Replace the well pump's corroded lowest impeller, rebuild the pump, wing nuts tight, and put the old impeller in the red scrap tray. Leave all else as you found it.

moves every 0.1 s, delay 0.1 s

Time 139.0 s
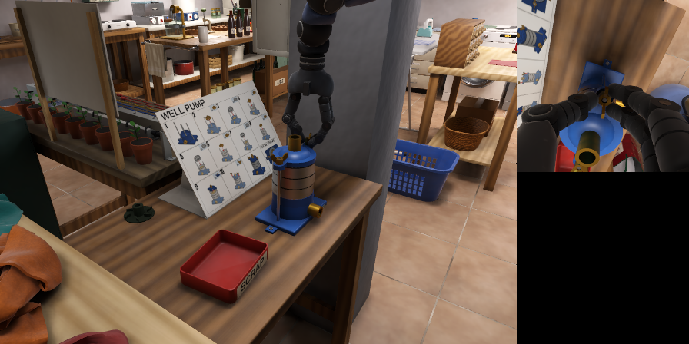C527 R532586476500600500594500465009t500483677i515515679m485515679e639470460

Rt500511495i500491496m500491496
Rt500521489i500483492m500484492
Rt500527485i500478489m500478489
Rt500521490i500482492m500483492
Rt500519491i500483492
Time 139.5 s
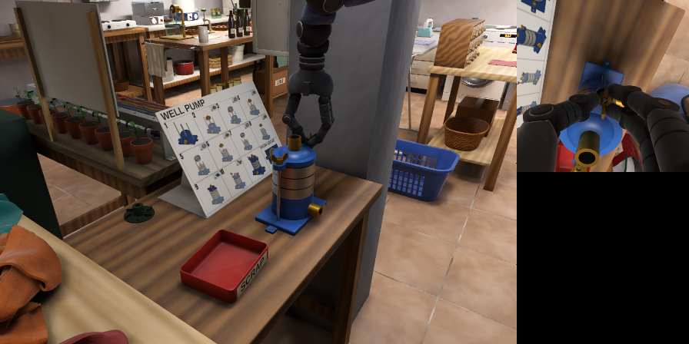C527 R532586476501600500594499465007t500485676i515514678m485514678e638470460

Rt500522489i500481491m500481491
R501498499500500501500t500524488i500479490m500479490
Rt500525487i500478490
hold
R501498499500509501500m500478489
R501498500500522501500
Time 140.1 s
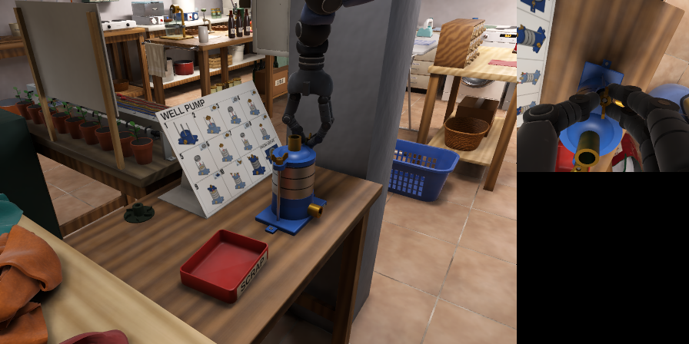C527 R532586476501600500593499464007t500485676i515514678m485514678e638470460

R502498500500530501500
R502498499500532501500
R501498498501533501500i500483491m500476488
R499498497501533501500t500525487i500490495e501507505
